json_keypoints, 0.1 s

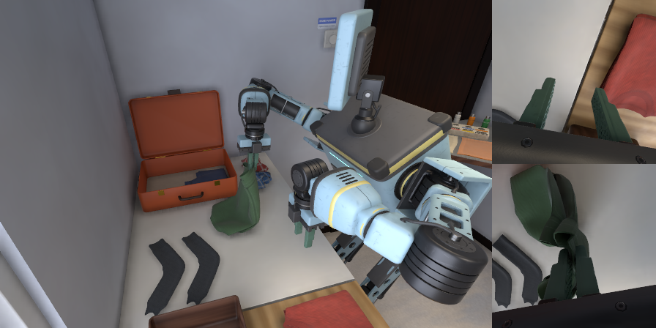R 422 -196 248, 8 -1 -100, -99 8 -8, 7. L 395 140 196, 0 -1 -100, 0 100 -1, 44. Base. Camera 720 636 773, -27 -82 -50, -94 33 -3
{"right": {"points": [412.2, -195.4, 367.5, 434.9, -197.3, 248.9, 408.3, -195.1, 246.8]}, "left": {"points": [394.8, 140.7, 316.4, 395.4, 171.8, 196.1, 395.3, 107.7, 196.6]}, "base": [0.0, 0.0, 0.000]}

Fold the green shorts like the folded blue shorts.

{"right": {"points": [392.4, -194.3, 355.7, 412.4, -195.7, 236.6, 386.4, -193.6, 235.1]}, "left": {"points": [394.6, 141.0, 316.2, 395.2, 172.1, 196.0, 395.1, 108.0, 196.5]}, "base": [-0.1, 0.1, 0.000]}
